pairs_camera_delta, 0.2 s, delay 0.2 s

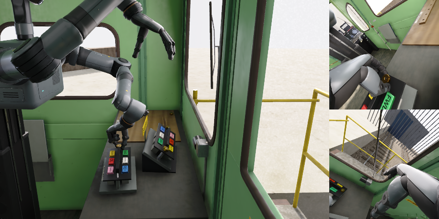R -39 -182 937, -1 95 31, 100 3 -5, 96, tips 17 -13 122, 29 106 123, 6 107 125, -18 107 121. L -206 163 1272, -1 95 32, 89 16 -43, 12, tips 16 -27 123, 25 -66 125, 6 -45 64, -13 -42 57. Base. Camera 639, 1 -95 -31

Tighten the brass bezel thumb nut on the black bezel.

R: position x=+0 y=+0 z=+0 | L: position x=+2 y=+0 z=-1 rotation rx=+0.7 ry=-50.1 rz=-16.7 grip=+5 thumb thumb_x=+0 thumb_y=+3 thumb_z=+0 index index_x=+0 index_y=-3 index_z=+0 middle middle_x=+0 middle_y=+0 middle_z=+0 ring ring_x=+0 ring_y=+0 ring_z=+0 | base forward=+0 left=+0 turn_left=+0.0
